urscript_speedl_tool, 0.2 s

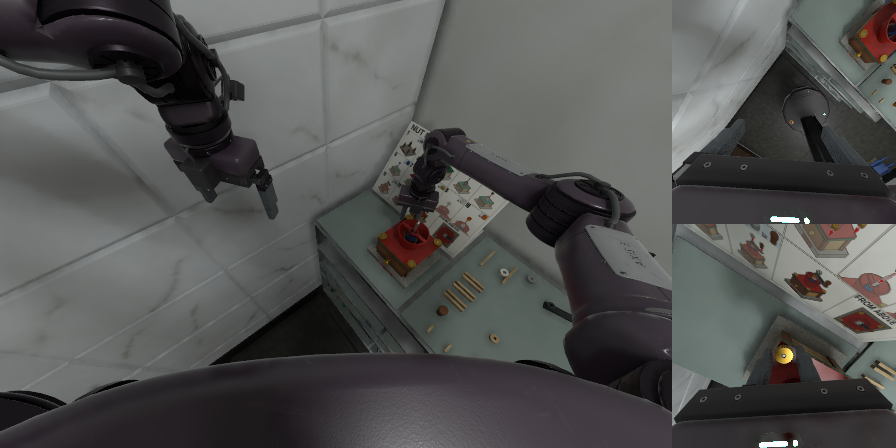R 245 625 466, 0 100 0, 96 0 -29, 33. L -163 303 258, 0 100 0, 95 0 -30, 110. Base. Camera 744, 0 82 57, 100 0 0

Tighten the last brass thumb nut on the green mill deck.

speedl(in_tool([-0.001, -0.001, -0.004, 0.00, 0.00, -2.15]), a=5) # right
rq_move(178) # right
speedl(in_tool([0.000, 0.000, 0.000, 0.00, 0.00, 0.00]), a=5) # left
rq_move(0) # left
set_base([0.000, 0.000, 0.00])
